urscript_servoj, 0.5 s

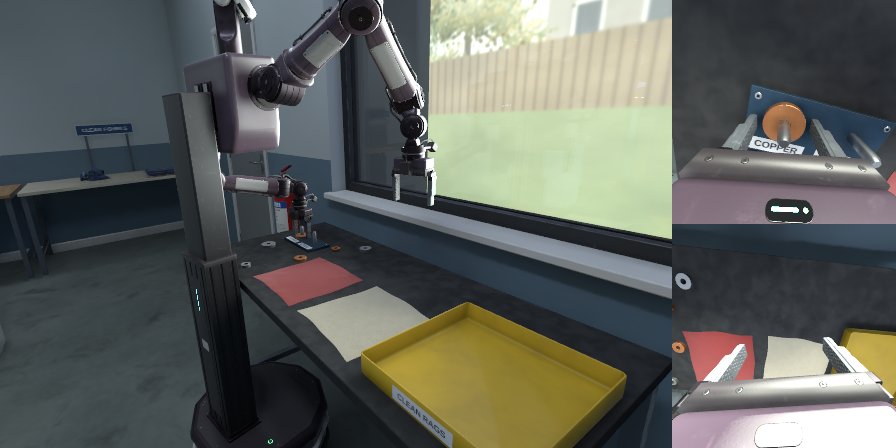R joints -8 121 -29 116 -44 13 115, 326 -480 277, 0 0 -100, 0 -100 0, 110. L joints -10 3 -14 91 -6 -81 20, 381 144 26, 0 0 -100, 0 -100 0, 76. Torso joints 911. Base. Camera -572 -1106 526, 65 70 -28, 72 -69 -5
servoj([-0.1414, 2.1122, -0.4982, 2.0162, -0.7711, 0.2350, 2.0126]) # right
rq_move(0) # right
servoj([-0.1660, 0.0555, -0.2376, 1.5845, -0.1009, -1.4089, 0.3426]) # left
rq_move(78) # left
set_torso([0.911])
set_base([0.000, 0.000, 0.0000])

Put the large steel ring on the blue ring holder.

servoj([-0.1403, 2.1126, -0.4995, 2.0168, -0.7707, 0.2352, 2.0125]) # right
servoj([-0.1960, 0.0479, -0.2220, 1.7278, -0.1085, -1.5254, 0.3350]) # left
set_base([0.000, 0.000, 0.0001])
